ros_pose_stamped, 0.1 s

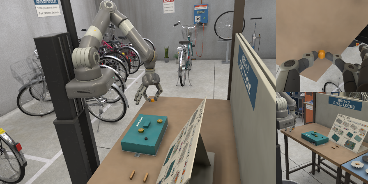R 380 176 60, 0 0 -100, -95 -30 0, 18, tips 0 -23 176, 30 105 171, 0 18 178, -30 106 171. Base. Camera 490 -1008 599, -15 91 -38, 99 12 -10
pose: {position: {x: 0.3803, y: 0.1759, z: 0.0599}, orientation: {x: 0.807, y: -0.591, z: -0.001, w: 0.000}}
gripper: {position: 0.0177}
thumb: {thumb_x: 0.0000, thumb_y: -0.0225, thumb_z: 0.1758}
index: {index_x: 0.0303, index_y: 0.1054, index_z: 0.1710}
middle: {middle_x: 0.0000, middle_y: 0.0185, middle_z: 0.1783}
ring: {ring_x: -0.0303, ring_y: 0.1056, ring_z: 0.1710}
base: {forward: 0.0000, left: 0.0000, turn_left: 0.000}

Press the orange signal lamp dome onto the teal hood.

pose: {position: {x: 0.3964, y: 0.1463, z: 0.0779}, orientation: {x: 0.806, y: -0.592, z: -0.001, w: 0.000}}
gripper: {position: 0.0029}
thumb: {thumb_x: 0.0000, thumb_y: -0.0183, thumb_z: 0.1743}
index: {index_x: 0.0303, index_y: 0.1052, index_z: 0.1710}
middle: {middle_x: 0.0000, middle_y: 0.0118, middle_z: 0.1759}
ring: {ring_x: -0.0303, ring_y: 0.1061, ring_z: 0.1707}
